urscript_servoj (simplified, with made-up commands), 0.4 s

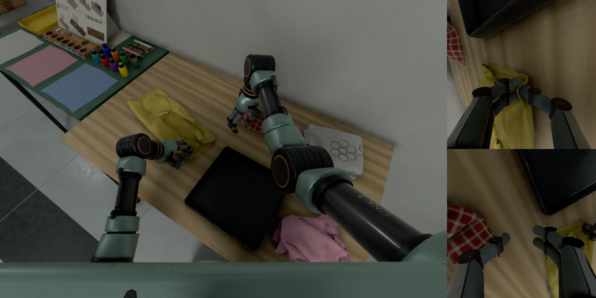R joints 47 -14 49 0 -101 -111, 612 -64 889, -9 15 -98, -52 84 18, 37, tips 0 -28 146, 12 26 147, -12 26 147. L joints 3 0 99 26 -78 -47, 526 142 825, 39 -42 -82, -56 60 -57, 0, tips 0 5 141, 12 -8 145, -12 -7 145. Torso joints 751. Base. Head 0 57. Camera 124 1 1499, 54 0 -84, 0 -100 0
right: servoj([0.8236, -0.2527, 0.8595, -0.0049, -1.7562, -1.9377])
right: rq_move(180)
right: set_thumb([0.000, -0.028, 0.146])
right: set_index([0.012, 0.026, 0.147])
right: set_middle([-0.012, 0.026, 0.147])
left: servoj([0.0541, 0.0037, 1.7280, 0.4452, -1.3566, -0.8208])
left: rq_move(255)
left: set_thumb([0.000, 0.005, 0.141])
left: set_index([0.012, -0.008, 0.145])
left: set_middle([-0.012, -0.007, 0.145])
set_torso([0.751])
set_base([0.000, 0.000, 0.0000])
set_head([-0.0014, 1.0018])

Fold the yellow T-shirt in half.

right: servoj([0.8228, -0.2534, 0.8606, -0.0055, -1.7566, -1.9375])
right: rq_move(181)
right: set_index([0.012, 0.027, 0.147])
left: servoj([0.0972, -0.0925, 1.6727, 0.3781, -1.3783, -0.8929])
left: set_thumb([0.000, -0.012, 0.131])
left: set_index([0.012, 0.009, 0.137])
left: set_middle([-0.012, 0.008, 0.137])
set_base([0.002, 0.001, 0.0634])
